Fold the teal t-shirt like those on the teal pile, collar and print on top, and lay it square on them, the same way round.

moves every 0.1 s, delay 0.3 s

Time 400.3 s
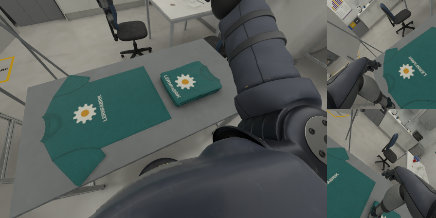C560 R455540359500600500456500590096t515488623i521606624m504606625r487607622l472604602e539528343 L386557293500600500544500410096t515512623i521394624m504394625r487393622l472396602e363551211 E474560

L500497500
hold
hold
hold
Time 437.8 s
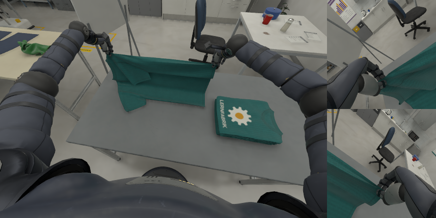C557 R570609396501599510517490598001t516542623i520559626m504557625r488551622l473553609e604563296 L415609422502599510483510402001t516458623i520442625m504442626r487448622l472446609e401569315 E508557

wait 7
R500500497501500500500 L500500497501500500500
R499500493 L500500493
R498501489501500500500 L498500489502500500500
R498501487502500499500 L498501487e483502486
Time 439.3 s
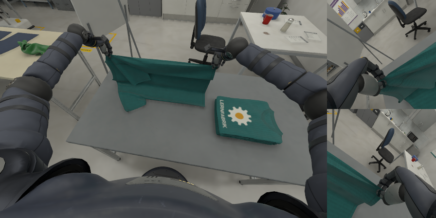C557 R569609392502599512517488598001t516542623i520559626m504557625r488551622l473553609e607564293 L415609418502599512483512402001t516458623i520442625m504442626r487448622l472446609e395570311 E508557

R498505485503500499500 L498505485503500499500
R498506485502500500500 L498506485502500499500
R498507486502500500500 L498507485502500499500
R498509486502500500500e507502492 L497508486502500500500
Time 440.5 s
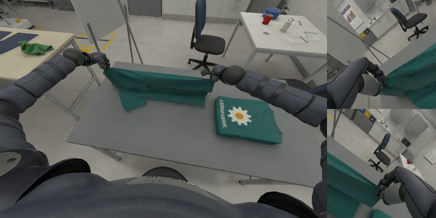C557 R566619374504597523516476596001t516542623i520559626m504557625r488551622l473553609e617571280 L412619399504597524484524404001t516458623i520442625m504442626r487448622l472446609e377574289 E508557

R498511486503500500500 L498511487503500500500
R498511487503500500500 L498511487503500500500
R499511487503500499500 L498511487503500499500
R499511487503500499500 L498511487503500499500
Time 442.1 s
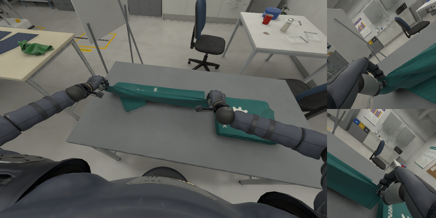C557 R563638353507591542515458590001t516542623i520559626m504557625r488551622l473553609e621584266 L409638379507591541485542410001t516458623i520441625m504442626r487448622l472446609e370579269 E508557

R498512488504500500500 L498512488503500500500l501501500
R499512488503500499500 L498512488504500499500t503473486i501519492m501511495r500501500
R499512488503500499500 L498512488504499499500
R498512488504500499500 L498512488504499499500
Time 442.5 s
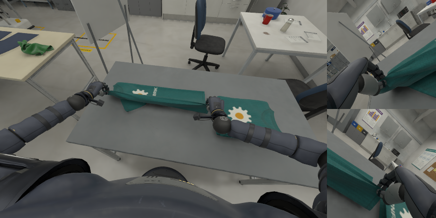C557 R562643348508588546515453587001t516543623i520559626m504557625r488551622l473553609e621588263 L409643374508588546485547413001t516457623i519441626m504442626r487448622l472446609e371586261 E508557

R498512488504500500500e498506495 L498512489504500500500m500512495
R498513488504500500500 L498513488503500500500
R499513488504500499500 L499513488503500499500
R499513488503500499500 L499513489504500499500l500501500
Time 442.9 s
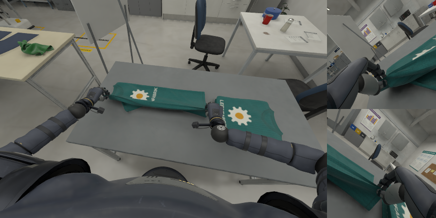C557 R561649343509585551514448584001t516543623i520559626m504557626r488551622l473553609e620592259 L408649369509585552486552416001t518457623i524442626m505441626r487448622l473447609e376597251 E508557

R499511490503500499500 L498511490504500500500
R499509491503500500500 L498509491503500500500
R499507493502500500500 L499507493
R500505495 L499505495501500499500
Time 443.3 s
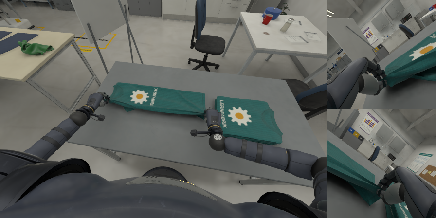C557 R561654338509582556513443581001t516543623i520560626m504557626r488551622l473553609e618596257 L407654364509582556486557419001t518457623i524442626m505441627r487448622l473447609e382605243 E508557

R500503498501500500500 L500503498
R500501499
L500500500
hold
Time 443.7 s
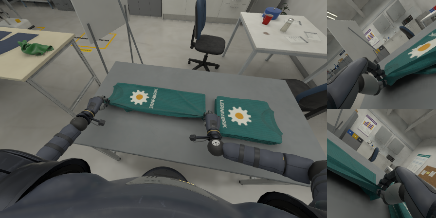C557 R561657336509581558513441580001t516543623i520560626m504557626r488551622l473553609e618597255 L407657361510581558487559420001t518457623i524442626m505441627r487448622l473448609e385607240 E508557

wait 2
R500500498 L500500498501500500500
R500500496501501499500 L499500496
R499501493 L499501493502500500500
R498502491502500500500 L499502491502500500500
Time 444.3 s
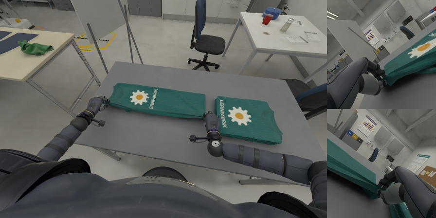C557 R560657335509581558513441580001t516543623i520560626m504557626r488551622l473553609e618597255 L407657361510581558487559420001t518457623i524442626m505441627r487448622l473448609e385607240 E508557

R499503490503500500500 L498503490503500500500
R500504490503500499500 L498503490503500500500
R499505490502500499500 L498505490503500500500
R498506490502500500500e498503499 L499505490502500499500
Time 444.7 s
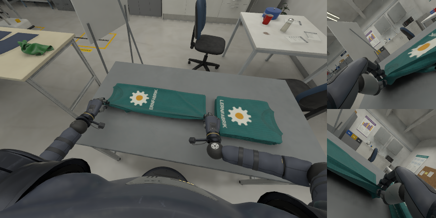C557 R560658333510580560513439578001t516543623i520560626m504558626r488551622l473553609e618598254 L406658359510580560487561422001t518457623i524442626m505441627r487448622l473448609e387609237 E508557

R498506490503500500500 L498507490502500499500
R499507491 L498507491503500500500
R500508492502501499500m501490495 L499507492
R499507494 L500507494502500500500e514508494
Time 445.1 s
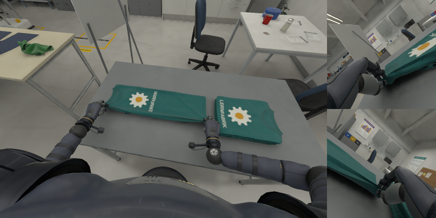C557 R560660329511577563513437576001t516543623i520560626m504558626r488551622l473553609e617600252 L405659355510577563487564424001t518457623i524442626m505441627r487448622l473448609e392612232 E508557

R499505495502500500500 L499505496
R500504497 L499504497501500499500
hold
L500501499
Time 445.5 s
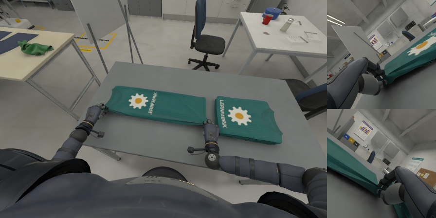C557 R559662326512575565513434574001t516543623i520560626m504558626r488551622l473553609e615602251 L405662352510575566487566426001t518457623i524442626m505441627r487448622l473448609e397615229 E508557

hold
L500500500
hold
hold
R500497502499500500500 L500497502499500500500
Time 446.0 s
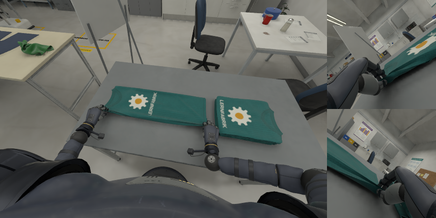C557 R559664325511574566513433573001t516543622i520560626m504558626r488551622l473553609e615603251 L405664351511574566487567427001t518457623i524442626m505441627r487448622l473448609e399616228 E508557

R501494504498500500500 L501494505498500501500
R502491508497500500500 L501491508497500501500
R502490510496500500500 L502489511496500501500
R502487513496500501500 L501487513495500501500
R502486514495500501500 L502486514495500501500r500501500
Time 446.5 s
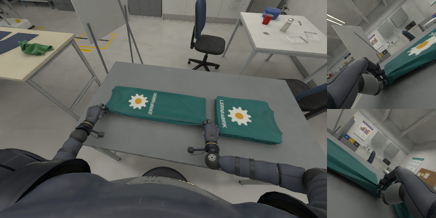C557 R559661327511576564513435575001t516543622i520560626m504558626r488551622l473553609e616601251 L405662353511576564487565425001t518457623i524442626m505441627r487448622l473448609e395614230 E508557

R502485514495500501500 L502485515495500501500
R502485514495500501500 L502485515495500501500
R502485514496500501500 L502485514495500500500
R503485514496500501500e505488510 L503485514495500500500
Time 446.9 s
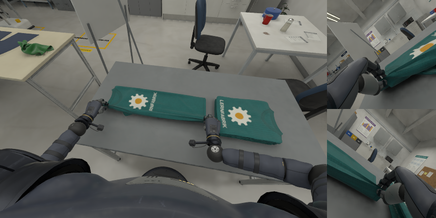C557 R560657331510580559513440579001t516543623i520560626m504558626r488551622l473553609e618598253 L406657358510580559486560421001t518457623i524442626m505441627r487449622l473448609e387609235 E508557

R502484514496500501500 L502485514495500501500
R502485514495500501500 L502484514496500501500
R502485513495500501500 L502484514496500501500
R503485513496500500500 L502485513496500501500
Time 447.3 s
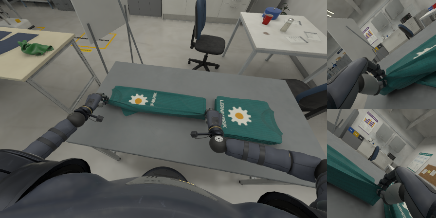C557 R561650338509584553514446583001t516543623i520560626m504558626r488551622l473553609e620593257 L407650364509585552486553417001t518457623i524442626m505441627r487449622l473448609e376597247 E508557

R503485514496500500500 L502485513496500501500
R502485514496500501500 L502485514496500501500
R502484514496500501500 L502484514496500500500
R502484514496500501500 L502484514496500500500
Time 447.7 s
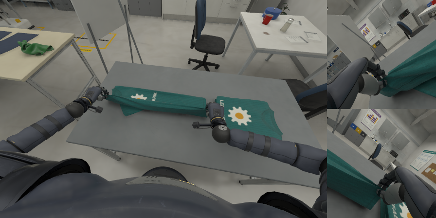C557 R562643344508588547514452587001t516543623i520560626m504558626r488551622l473553609e621589261 L408644370507588547485548414001t518457623i524442626m505441627r487449622l473448609e370587257 E508557

R502485513496500501500 L502485513496500501500
R502485513496500501500 L501485513496500501500
R503484514497500500500e501488510 L501484513496500501500
R503485513497500500500e500487511 L502484513496500501500
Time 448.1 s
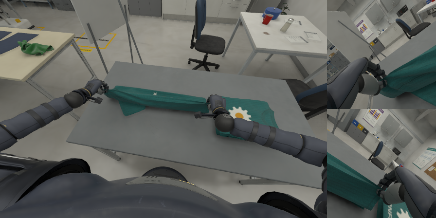C557 R562637349507591542515458589001t516543623i520560626m504557626r488551622l473553609e622585264 L409637376507590542485543411001t518458623i524442626m505441627r487449622l473448609e368578266 E508557

R502485513496500501500 L502485513496500501500
R502485513496500501500 L502485514496500500500
R502485514496500501500 L502484514496500500500
R502485514496500500500 L502484514497500501500
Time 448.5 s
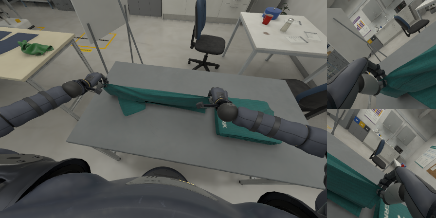C557 R563631355506593537515463591001t516543623i520560626m504557626r488551622l473553609e622580268 L409631381505593536485537408001t518458623i524442626m505441627r487449622l473448609e368573272 E508557

R502483514496500500500 L502483513497500501500
R502483512496500501500 L502483513496500501500
R503483512496500501500 L502482513496500501500
R503482513496500501500 L502482512496500500500
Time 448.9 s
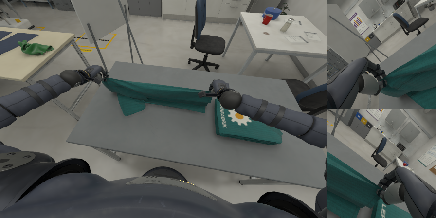C557 R564624361506595531515468594001t516543623i520560626m504557625r488551622l473553609e621576272 L410625387505595531484532407001t518458623i524442625m505441627r487449622l473448609e370571278 E508557

R502482513496500501500 L502482513496500500500
R501483513496500501500 L502483513496500501500
R502484513496500500500 L502483513496500501500
R503484513497500500500 L502484513496500501500
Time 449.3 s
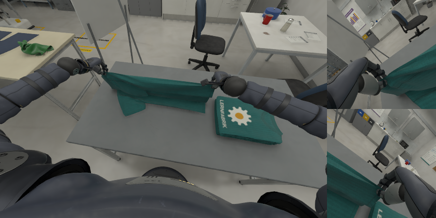C557 R565618365504596526516473595001t516543623i520559626m504557625r488551622l473553609e620573275 L411618391504596526484527405001t518458623i524442625m505441627r487449622l473448609e372571282 E508557

R503486513497500501500e495488511 L502485514497500501500
R502487514497500501500 L502487514497500501500
R502489515497500500500 L502490515497500500500
R503490516497500500500 L502491516497500500500e511496516
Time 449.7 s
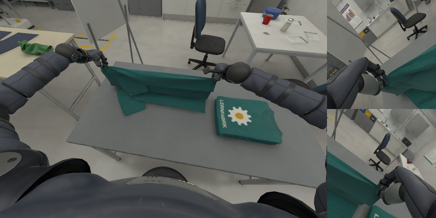C557 R566611371504598521516479596001t516542623i520559626m504557625r488551622l473553609e619569279 L412611397503598520483520404001t518458623i524442625m505441627r487449622l473448609e375571288 E508557

R503491516497501500500 L502492516
R503492517498501501500 L503493517498500501500
R503493517498500501500 L503494517498500501500
R503493518498500500500 L503494518498499501500
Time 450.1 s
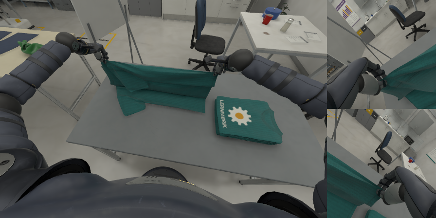C557 R567607377503599516516483597001t516542623i520559626m504557625r488551622l473553609e616565284 L412607403503599516483516403001t518458623i524442625m505441627r487449622l473448609e380570296 E508557

R503493519498500500500 L503495519498499501500i496518493
R503494519 L503496520498500501500
R503496518499500500500 L502497518
R503497516499500500500 L502498515499500500500t502472485i498519492
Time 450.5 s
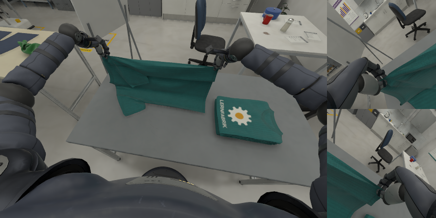C557 R568604385502599513517487598001t516542623i520559626m504557625r488551622l473553609e612563289 L414605411502599513484513402001t518458623i524442625m505442627r487449622l473448609e386569303 E508557

R502497512499500500500 L501498512
R502498508 L501498508
L501499504
hold
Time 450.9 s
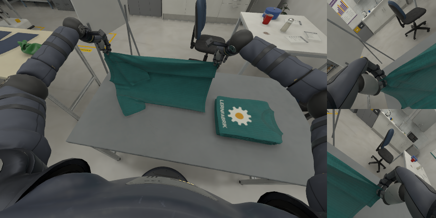C557 R569602392502599511516489598001t516542623i520559626m504557625r488551622l473553609e607562293 L415604418501599510483510402001t517458623i523442626m505442626r487449622l473448609e395568311 E508557

hold
hold
R500500500
hold
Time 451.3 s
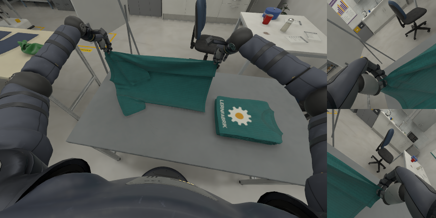C557 R569602394502599511516489598001t516542623i520559626m504557625r488551622l473553609e606562295 L415604420501599511483511402001t518458623i524442626m505442626r487449622l473448609e397567313 E508557

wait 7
R500499497 L499499498
R499499493 L499499496
R499500489e507497495 L499499493
R499500486 L499499491
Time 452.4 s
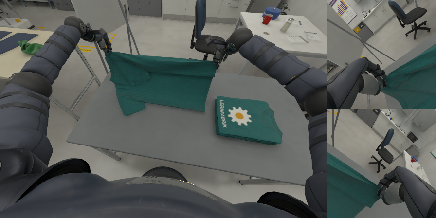C557 R569602394502599511516489598001t516542623i520559626m504557625r488551622l473553609e606562295 L415604420501599511483511402001t518458623i524442626m505442626r487449622l473448609e397567313 E508557

R498499484500501500500 L498499489500501500500
R498499482 L498499488
R497500482 L498500487
R498500482 L498500486501500500500
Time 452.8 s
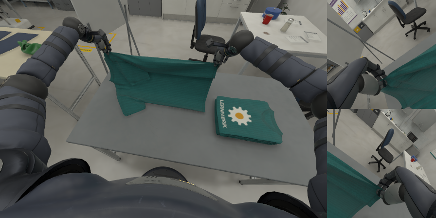C557 R568602388502599511517489598001t516542623i520559626m504557625r488551622l473553609e609561292 L414603416501599511483511402001t518458623i524442626m505442626r487449622l473448609e393568310 E508557

R497499482501500501500 L498500485
R498499482501501500500 L498499485501501499500
R498501482501501500500 L498500484501501499500
R497502482 L497502483
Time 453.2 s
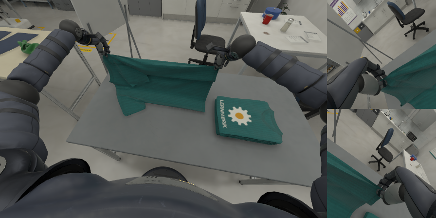C557 R567602381502599511517489598001t516542623i520559626m504557625r488551622l473553609e612562289 L414604411501599511483511402001t518458623i524442626m505442626r487449622l473448609e389569306 E508557

R497503482501500500500 L497503482501500500500
R497504482502500499500 L497503481502501500500
R498505482e507501491 L497504482502501499500
R498505483502501500500e507500491 L497505483502500499500
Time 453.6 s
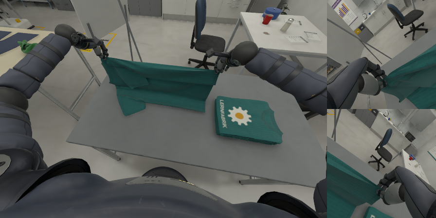C557 R566603374502599513518487597001t516542623i520559626m504557625r488551622l473553609e616563285 L413604404502599513482513403001t518458623i524442626m505442626r487449622l473448609e383569300 E508557

R498506484 L498506484
R498508484502500500500 L498508485502500500500
R498509485502500499500 L498508486502501499500
R498510485502500499500 L497510485502501499500
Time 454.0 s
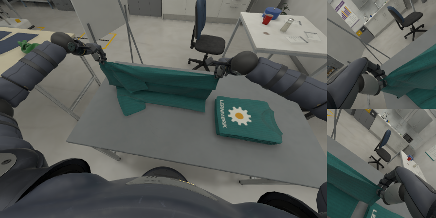C557 R565605367503599516519483597001t516542623i520559626m504557625r488551622l473553609e619564281 L412606397503599516482516403001t518458623i524442626m505442626r487449622l473448609e377569292 E508557

R498510485502500500500 L497510485502500499500
R498511485502500500500 L498511486502500500500
R498512486502500499500 L498512487503500500500
R498513486503500499500 L499513487503500499500
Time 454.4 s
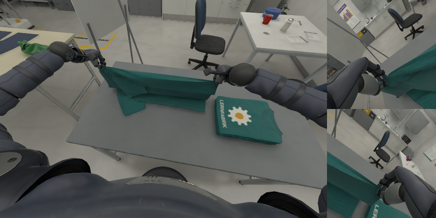C557 R564609360504598519519480596001t516542623i520559626m504557625r488551622l473553609e621566277 L411610391504598519481520404001t518458623i524442626m505442626r487449622l473448609e373568286 E508557

R499513486503501500500 L498513486503500499500
R499513486503501500500 L497512486
R498512486503500499500 L498512486502500500500
R498512486502500499500 L498512487503500499500
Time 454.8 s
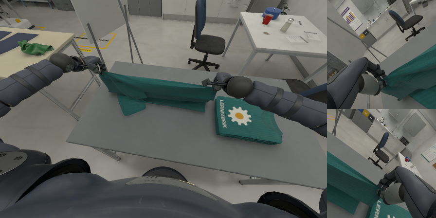C557 R563615354504597524519476595001t516542623i520559626m504557625r488551622l473553609e623570272 L410616385504597524481524405001t518458623i524442626m505442626r487449622l473448609e369567278 E508557

R498512486503500499500e502505493 L498512487503500499500
R498512487503500500500e502504493 L497512487503500499500
R498512487503500500500 L498512487504500499500
R498513486503500499500 L498512487504500500500
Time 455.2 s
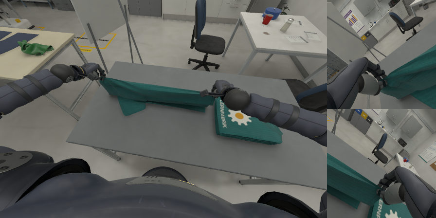C557 R563619349506596527519472594001t516543623i520559626m504557625r488551622l473553609e624573270 L409620380505596527482528406001t518458623i524442626m505442626r487449622l473448609e367565274 E508557

R498513486504500499500 L498512487503501500500
R498513487504500499500 L498512488503501499500
R499513487503500499500 L498513487503500499500
R499513487503501499500 L498513487504500499500
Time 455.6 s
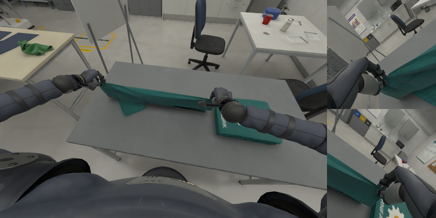C557 R561626343506594533518467592001t516543623i520559626m504557625r488551622l473553609e625576266 L408626374506594533481533408001t518458623i524442626m505442627r487449622l473448609e365563269 E508557

R499513487504501499500 L498513488504500499500
R498513487504500500500 L498513488503500499500e498501492
R498513488503500500500 L499513488503500499500e498501492
R498513488503500499500 L498512488504500500500e499504492
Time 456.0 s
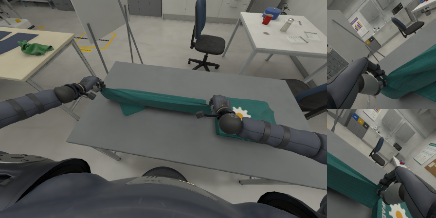C557 R561630338508593537519462591001t516543623i520559626m504557625r488551622l473553609e625579263 L408631369507593537481538409001t518458623i524442626m505442627r487449622l473448609e364563266 E508557

R498514488503500499500 L498513488504500500500m500512494e499506490
R499514488504500499500 L498513488503500499500
R499514487503500499500 L498513489503500499500
R498514487503500500500e498507496 L498514489503500499500
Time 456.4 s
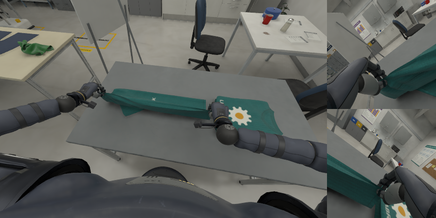C557 R560636333509591542518458589001t516543623i520560626m504557625r488551622l473553609e624583260 L407636364508590542482543411001t518458623i524442626m505442627r487449622l473448609e364564263 E508557

R498513488503500500500 L498513488504500499500
R498512487504500499500 L498512487504500499500
R498512485504501499500 L498511486504500500500
R498511484505501499500 L498511485505500499500
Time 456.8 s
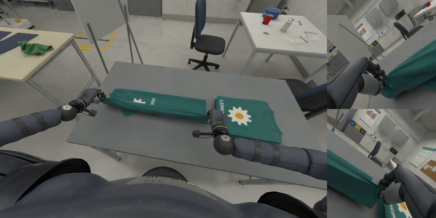C557 R559642327509588547518453586001t516543623i520560626m504557626r488551622l473553609e623587257 L406643359510588547482548414001t517458623i524442626m504442627r487449622l473448609e364570256 E508557

R498510484505500499500 L498511484505500499500e511530468
R498511484505500499500 L498511484505500499500e515532465
R498511486504500499500 L498509487505500499500
R498511488504500499500 L498510489504500499500e521532470
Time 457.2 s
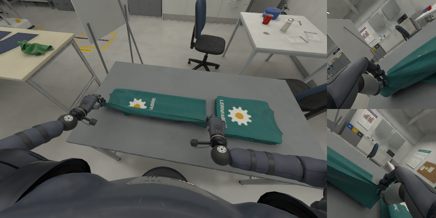C557 R559646322511585552518447583001t516543623i520560626m504557626r488551622l473553609e622591254 L406647354511585552483553417001t517458623i524442626m504442627r487449622l473448609e366578248 E508557

R499511490504500499500 L498512490503500500500e509512487
R499513491503500499500 L499513491503500500500
R499514493503500499500 L499514492503500499500
R499514494 L499513494503500499500
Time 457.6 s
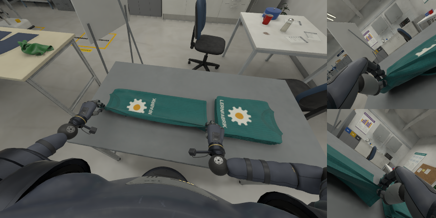C557 R558651316512581558516441579001t516543622i520560626m504558626r488551622l473553609e620596251 L404652348512581557484558421001t517458623i524442626m504442627r487449622l473448609e374592234 E508557

R500512495502500500500 L499510496503500500500
R500509496502500500500 L500507497
R500505498 L500505498
hold
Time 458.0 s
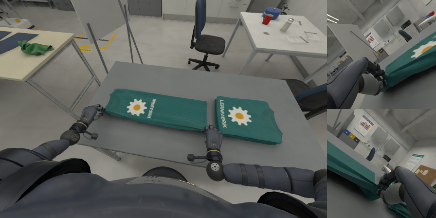C557 R557657313512579561516438577000t516543622i520560626m504558626r488551622l473553609e618599250 L404657346512578561484562423001t517458623i524442626m504442627r487449622l473448609e372590236 E508557

hold
hold
hold
hold
hold
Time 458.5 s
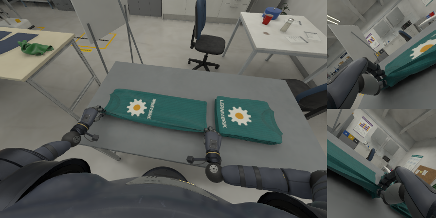C557 R557658313513578561516437576000t516543622i520560626m504558626r488551622l473553609e618600250 L404658345512578561484562423001t517458623i524442626m504442627r487449622l473448609e372590237 E508557

R500500498 L500500497
R500501497e500499502 L499500495501500499500
R500501495501500500500 L499500493
R500502494 L499502491
R499503492501500500500 L499503490501500500500
R499504492502500499500 L498503490502500500500
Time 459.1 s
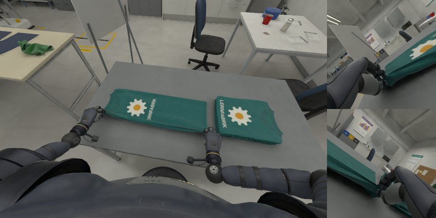C557 R557659312513578562516437576000t516543622i520560626m504558626r488551622l473553609e618600250 L404659343513578562485563424001t517458623i524442626m504442627r487449622l473448609e372589236 E508557

R499505492 L498505490502500499500
R499507493502500500500 L498507491502500499500
R499507494 L499508493502500500500
R499507495502499500500 L499507495502499500500
